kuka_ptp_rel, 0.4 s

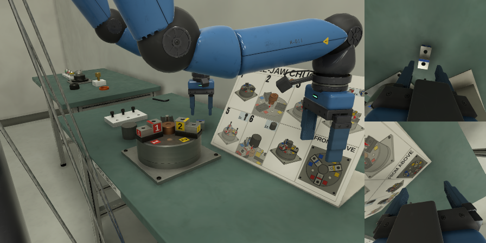R joints 15 17 79 0 -95 13, 523 -333 143, 0 0 -100, -47 -88 0, 94. L joints -6 24 55 0 -79 59, 563 168 73, 0 0 -100, 80 -60 0, 56. Torso joints 845. Base. Camera 16 -622 398, 47 81 -35, 86 -51 -3

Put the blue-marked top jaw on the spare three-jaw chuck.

R: PTP_REL {A1 -0.13, A2 -0.33, A3 0.69, A4 -0.06, A5 -0.25, A6 0.13}
L: PTP_REL {A1 0.69, A2 4.12, A3 -14.66, A4 0.16, A5 10.66, A6 -0.26}
SET_base({forward -0.1, left 0.3, turn_left 0.03})
